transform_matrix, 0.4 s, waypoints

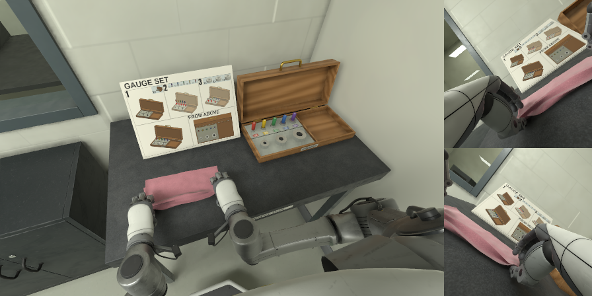R 465 -117 23, 58 0 -82, 82 -1 58, 23, tips 16 34 133, 25 74 136, 7 72 135, -11 72 131. L 464 114 23, 57 -1 -82, -82 0 -57, 21, tips 16 -35 133, 24 -71 135, 6 -73 135, -11 -72 131. Base. Head -18 50. Camera 126 -24 671, 61 -20 -77, -31 -95 0
right matrix: 0.008 0.817 0.577 0.465 1.000 -0.008 -0.003 -0.117 0.002 0.577 -0.817 0.023; gripper: 0.023; thumb: 0.016 0.034 0.133; index: 0.025 0.074 0.136; middle: 0.007 0.072 0.135; ring: -0.011 0.072 0.131
left matrix: -0.003 -0.821 0.571 0.464 -1.000 -0.001 -0.006 0.114 0.006 -0.571 -0.821 0.023; gripper: 0.021; thumb: 0.016 -0.035 0.133; index: 0.024 -0.071 0.135; middle: 0.006 -0.073 0.135; ring: -0.011 -0.072 0.131
base: 0.000 0.000 0.000
head: -0.313 0.874

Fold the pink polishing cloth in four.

right matrix: 0.008 0.818 0.575 0.459 1.000 -0.007 -0.004 -0.117 0.000 0.575 -0.818 0.027; gripper: 0.038; thumb: 0.013 0.018 0.135; index: 0.024 0.074 0.136; middle: 0.006 0.074 0.135; ring: -0.011 0.074 0.131
left matrix: -0.003 -0.824 0.567 0.459 -1.000 0.000 -0.005 0.114 0.004 -0.567 -0.824 0.026; gripper: 0.038; thumb: 0.014 -0.019 0.135; index: 0.025 -0.074 0.135; ring: -0.011 -0.074 0.131
